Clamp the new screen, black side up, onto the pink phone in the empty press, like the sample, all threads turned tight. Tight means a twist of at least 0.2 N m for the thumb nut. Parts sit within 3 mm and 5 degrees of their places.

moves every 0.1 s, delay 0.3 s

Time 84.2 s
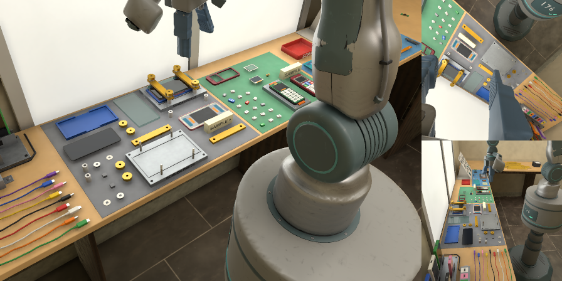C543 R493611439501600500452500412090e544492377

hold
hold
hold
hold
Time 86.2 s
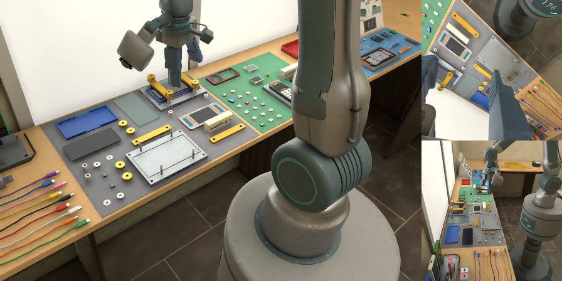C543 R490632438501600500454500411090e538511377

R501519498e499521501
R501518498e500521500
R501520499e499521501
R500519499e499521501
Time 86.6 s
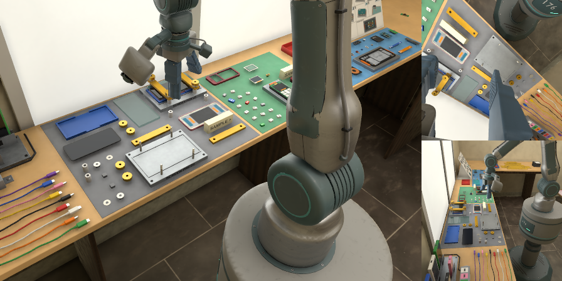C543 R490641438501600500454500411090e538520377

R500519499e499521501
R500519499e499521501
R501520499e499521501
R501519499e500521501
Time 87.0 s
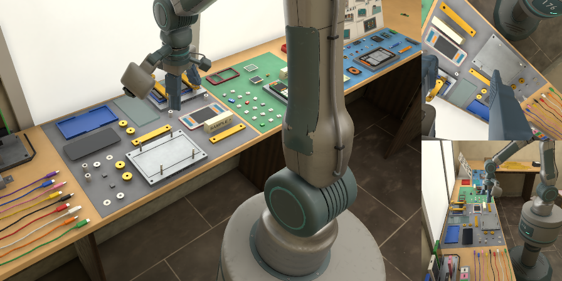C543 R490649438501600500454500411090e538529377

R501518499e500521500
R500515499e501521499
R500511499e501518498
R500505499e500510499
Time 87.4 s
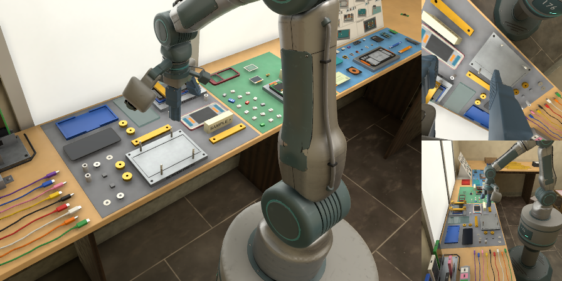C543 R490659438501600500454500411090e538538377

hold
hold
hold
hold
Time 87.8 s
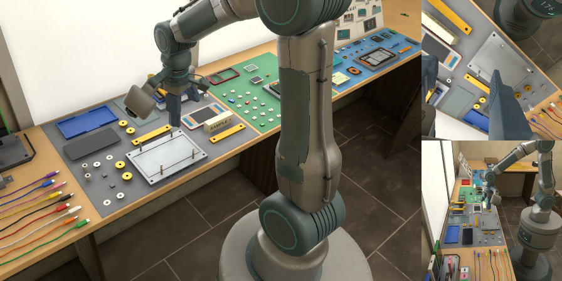C543 R490663438501600500454500411090e539545376

hold
R501496499
R501492500500500500460
R499493507500502500460
R497497516500505500460
R495500527500508500460
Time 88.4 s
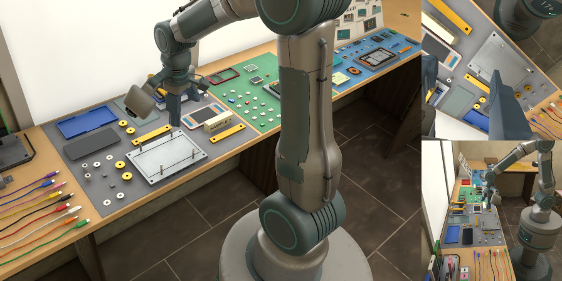C543 R490663438501600500454500411090e539545376

R494501535500509500460
R493509538500510500473
R493518539501511500500
R493528539501511500500
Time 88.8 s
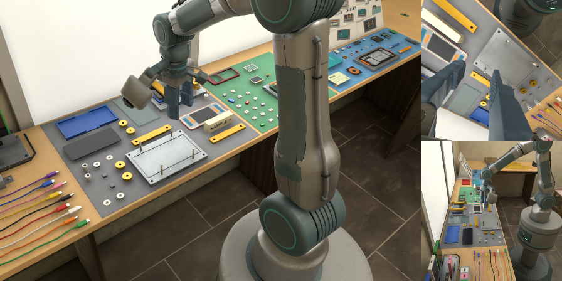C543 R489661445501600499448500415050e537547381

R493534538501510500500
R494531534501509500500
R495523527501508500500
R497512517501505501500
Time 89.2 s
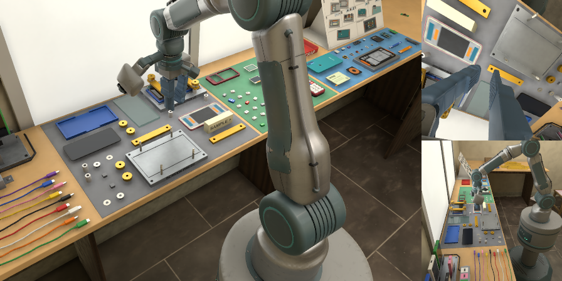C543 R485667460501600499436500423023e529554395

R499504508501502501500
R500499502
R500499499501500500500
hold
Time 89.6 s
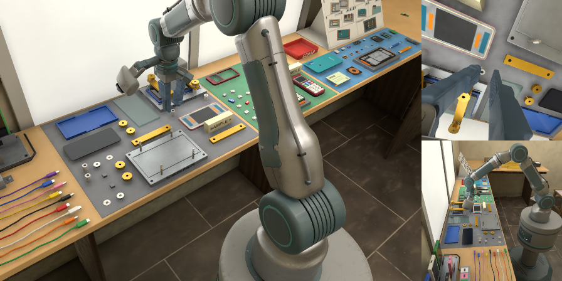C543 R482680474501600498426500432023e524563407

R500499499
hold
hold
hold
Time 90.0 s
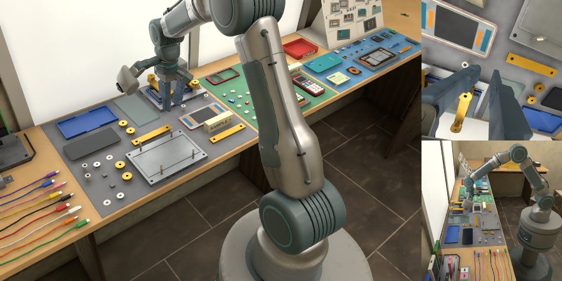C543 R481680475501600499426500433023e524563408

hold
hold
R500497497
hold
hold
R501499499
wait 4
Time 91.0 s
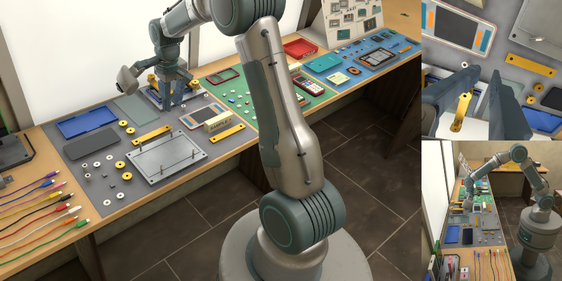C543 R482680475501600499426500433023e524563407

hold
R500494499
R501491500
R507493504
R514497510
R520501515
R522503517
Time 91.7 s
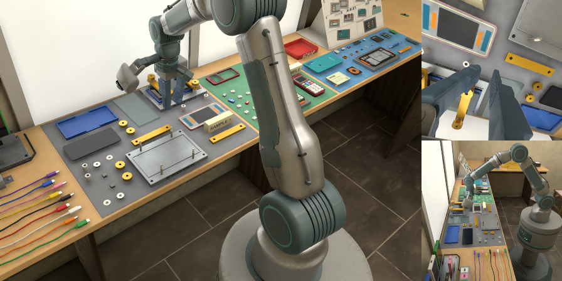C543 R482678475501600500426500433023e524562407

R517503512
R509503506
R503501501
hold
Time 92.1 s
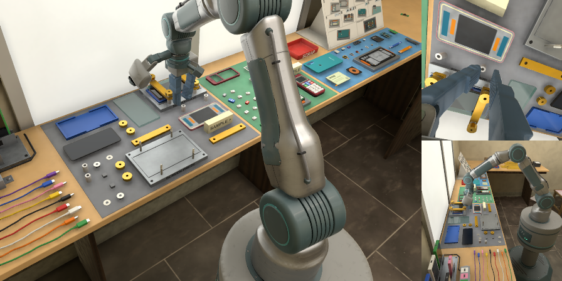C543 R490679482500600499426500433023e527564410

hold
hold
hold
hold
hold
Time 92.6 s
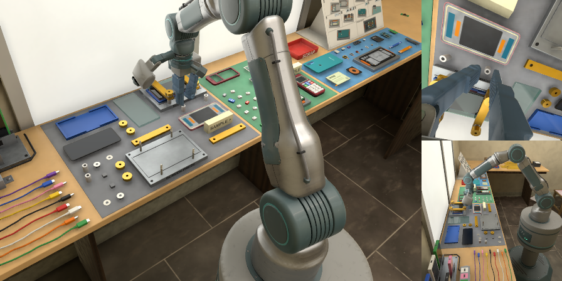C543 R491680483501600499426500433023e528564411

R501500500
R502503500
R501505500
R501507499
R500510498
R500512498
R500510499501500500500
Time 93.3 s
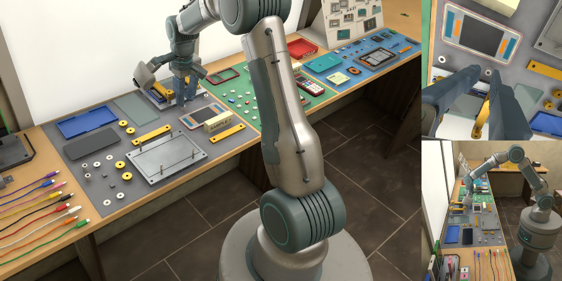C543 R491682484500600499426500433023e527565412

R501507499
R501504499
R501502500
hold
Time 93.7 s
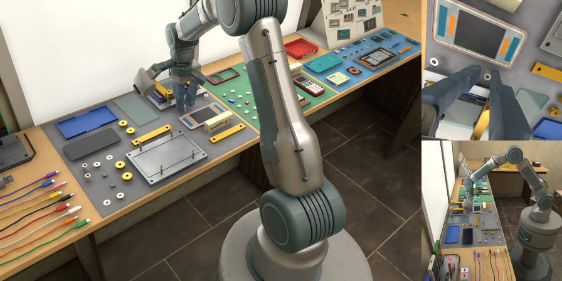C543 R491686484501600500426500433023e526567414

R501500499
hold
hold
R500498499500500500484
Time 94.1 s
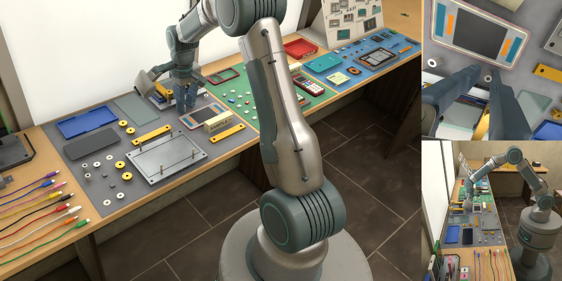C543 R492688484501600500426500433023e526567415

hold
hold
hold
hold
hold
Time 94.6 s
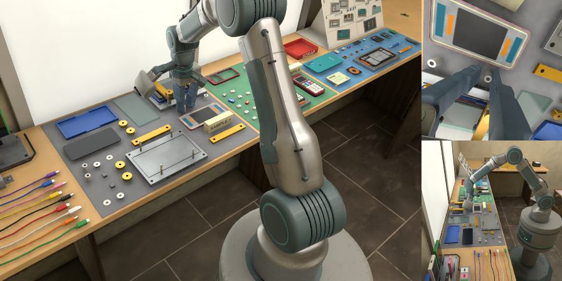C543 R492688484501600500426500433015e526567415

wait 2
R500490498
R499481495
R497470483
R494466470
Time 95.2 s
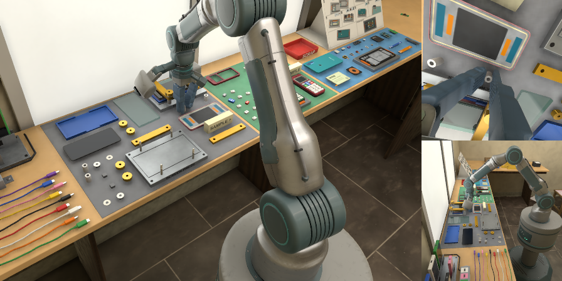C543 R492688484501600500426500433012e526567415

R491471460
R490483456
R490492454
R490497455
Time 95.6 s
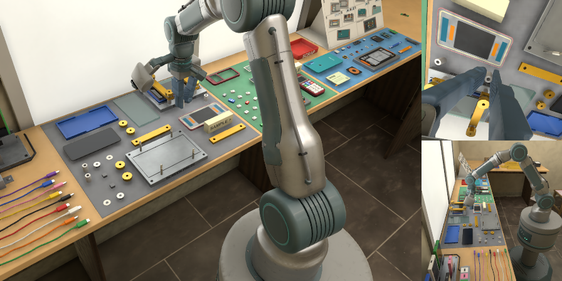C543 R491677477500600501426501433012e529560406

R491499460
R493499468
R496500479
R498502489
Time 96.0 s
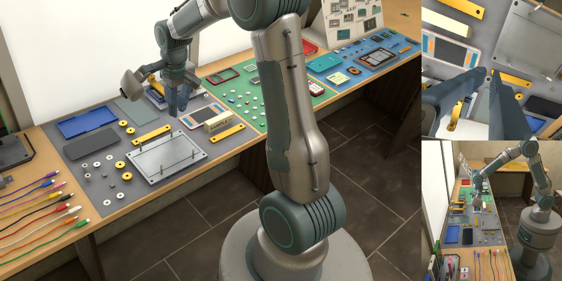C543 R487673458501600501426501433012e530553393

R499501495
hold
hold
hold
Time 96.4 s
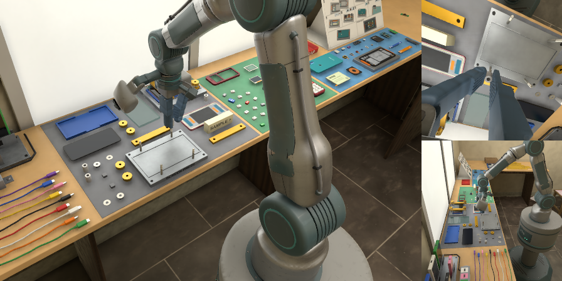C543 R485673449501600500426501433012e531551388

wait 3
R501500499
R501502499
R500504499
R500505499
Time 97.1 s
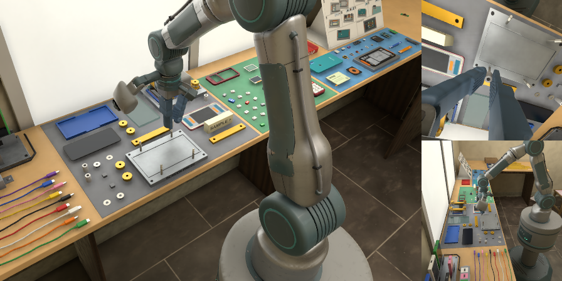C543 R485674448501600500426500433012e531551388

R500507499
R500509499
R500512499
R501514499
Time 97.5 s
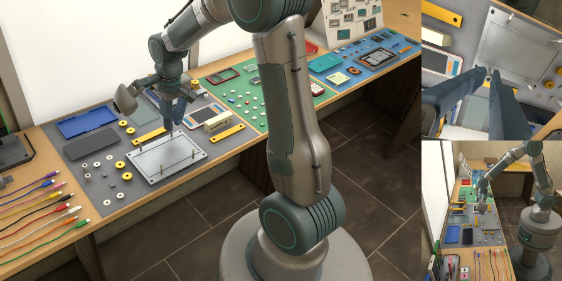C543 R485676448501600500426500433012e530551389

R501512499
R500508499
R500504499
R500502499
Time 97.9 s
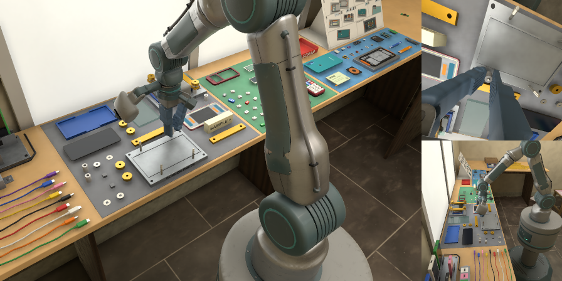C543 R485682448501600500426500433012e528553392

hold
R501500499
hold
hold
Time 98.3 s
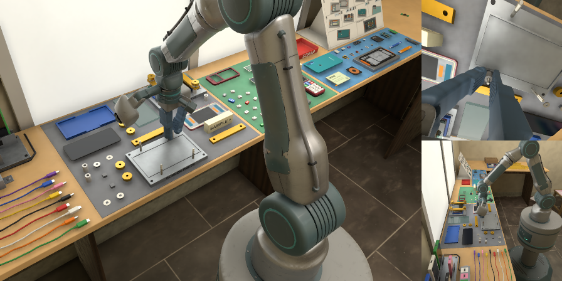C543 R485684448501600500426500433012e527554393

R500499499
hold
R500499499500500500510
R500499499500500500505
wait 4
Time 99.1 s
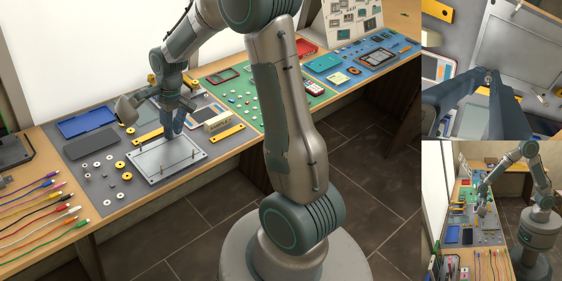C543 R485685448501600500426500433012e527554393

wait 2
R500498498
R500496498
R500488498
R500479499
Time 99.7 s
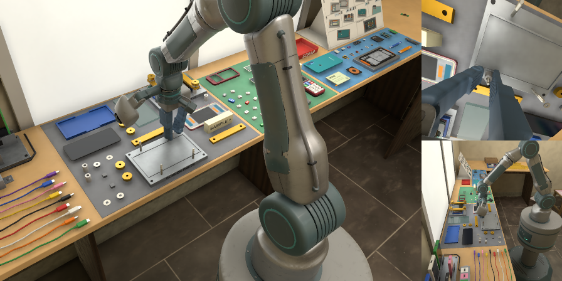C543 R485685448501600500426500433018e527554393

R500474499
R501476499500500500506
R502484503
R505493509
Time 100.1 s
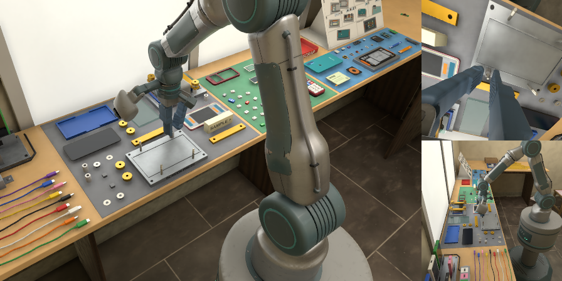C543 R485679448501600500426500433018e528553391

R513498522
R520499536
R525499544
R525499545
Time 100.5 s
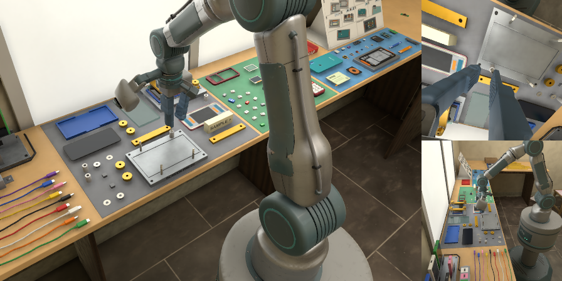C543 R486674451501600500426500432024e531551389

R525499545
R526499545
R526502545
R525506544
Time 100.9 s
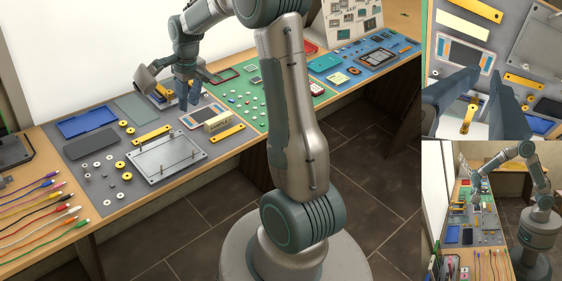C543 R496674471500600499426500433024e532555399

R522513540
R518518534
R512514521
R506506510
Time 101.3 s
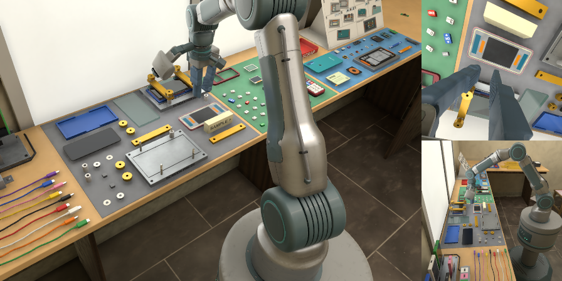C543 R506676491500600499426500433024e534563412

R502500503
hold
hold
hold
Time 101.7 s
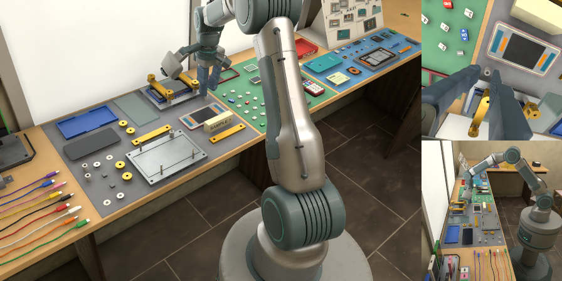C543 R510681500500600499426500433024e535569421

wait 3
R500501498
R500503498
R500505499
R501507499
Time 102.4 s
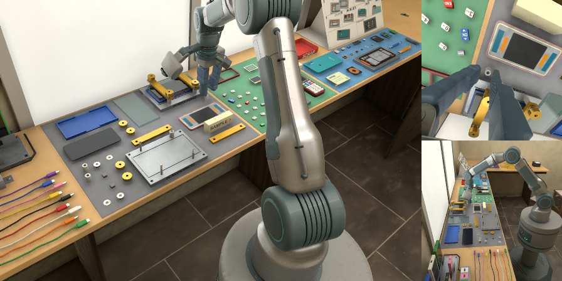C543 R510681500501600500426500433024e535569421

R501509499
R501509499
R500506499
R501503499
